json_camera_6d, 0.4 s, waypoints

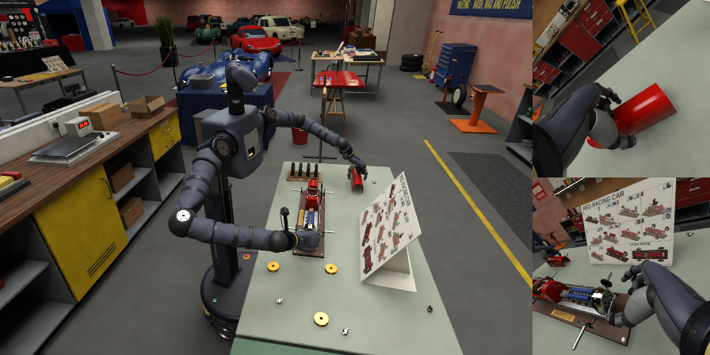R 170 223 1160, 17 10 98, 98 5 -17, 46, tips 15 5 124, 15 88 125, 6 43 74, -10 40 66, -21 39 59. L 517 1 1684, 2 87 50, -98 -7 16, 47, tips 15 -5 125, 15 -89 126, 6 -43 74, -10 -40 66, -21 -39 60. Base. Camera 892, -3 -87 -49
{"right": {"position": [0.170, 0.223, 1.160], "rotation": [0.066, -0.994, 0.089, 0.984, 0.051, -0.171], "gripper": 0.046, "thumb": [0.015, 0.005, 0.124], "index": [0.015, 0.088, 0.125], "middle": [0.006, 0.043, 0.074], "ring": [-0.010, 0.040, 0.066], "little": [-0.021, 0.039, 0.059]}, "left": {"position": [0.517, 0.001, 1.684], "rotation": [-0.176, 0.492, -0.853, -0.984, -0.066, 0.164], "gripper": 0.047, "thumb": [0.015, -0.005, 0.125], "index": [0.015, -0.089, 0.126], "middle": [0.006, -0.043, 0.074], "ring": [-0.010, -0.040, 0.066], "little": [-0.021, -0.039, 0.060]}, "base": [0.000, 0.000, 0.000]}

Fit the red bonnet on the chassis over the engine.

{"right": {"position": [0.170, 0.223, 1.160], "rotation": [0.066, -0.994, 0.089, 0.984, 0.050, -0.172], "gripper": 0.046, "thumb": [0.015, 0.005, 0.124], "index": [0.014, 0.089, 0.125], "middle": [0.006, 0.043, 0.074], "ring": [-0.010, 0.040, 0.066], "little": [-0.021, 0.039, 0.059]}, "left": {"position": [0.517, 0.009, 1.688], "rotation": [-0.176, 0.492, -0.853, -0.984, -0.065, 0.166], "gripper": 0.043, "thumb": [0.015, -0.009, 0.125], "index": [0.015, -0.085, 0.126], "middle": [0.006, -0.044, 0.074], "ring": [-0.010, -0.040, 0.066], "little": [-0.022, -0.039, 0.059]}, "base": [0.000, 0.000, 0.000]}
